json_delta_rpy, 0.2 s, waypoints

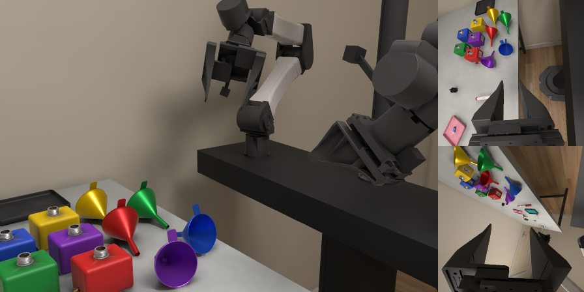R 240 -194 232, 62 58 -53, -76 61 -22, 75. L 307 150 203, 29 -61 -73, -96 -17 -24, 30. Camera 795 597 387, -55 -80 -25, -83 56 0

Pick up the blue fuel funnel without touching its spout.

{"right": {"position": {"x": -0.1, "y": -0.1, "z": 0.0}}, "left": {"position": {"x": 32.4, "y": -14.7, "z": -10.0}, "rotation": {"roll": 6.4, "pitch": -2.5, "yaw": -4.5}}}
